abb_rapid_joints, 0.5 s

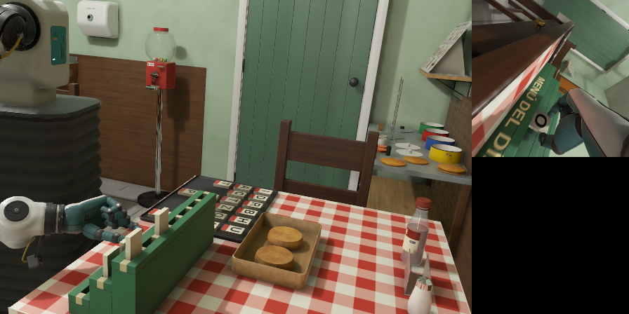R joints -16 42 77 -17 40 -34, 453 -439 77, 97 -20 -12, 21 98 0, 20, tips 15 21 125, 15 67 126, 7 45 62, -10 43 56, -22 42 51. Torso joints 340. Base. Camera 722 -1199 498, -8 95 -29, 99 10 7
MoveAbsJ [-15.9,41.8,77.2,-17.1,39.8,-33.7], vmax, fine, tool0;
g_MoveTo 20.3;
Set_thumb [15.0,20.8,124.6];
Set_index [14.7,66.8,125.6];
Set_middle [6.7,45.4,62.4];
Set_ring [-10.1,43.3,55.6];
Set_little [-22.0,42.3,50.6];
Set_torso [340.0];
Set_base [0.0,0.0,0.0];

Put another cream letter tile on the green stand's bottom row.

MoveAbsJ [-24.3,46.8,87.5,-6.7,34.6,-39.9], vmax, fine, tool0;
g_MoveTo 35.9;
Set_thumb [15.2,12.5,124.7];
Set_index [14.6,79.6,125.1];
Set_middle [6.6,44.3,68.4];
Set_ring [-10.1,40.7,60.3];
Set_little [-21.1,39.8,55.2];
Set_base [0.1,0.1,0.0];
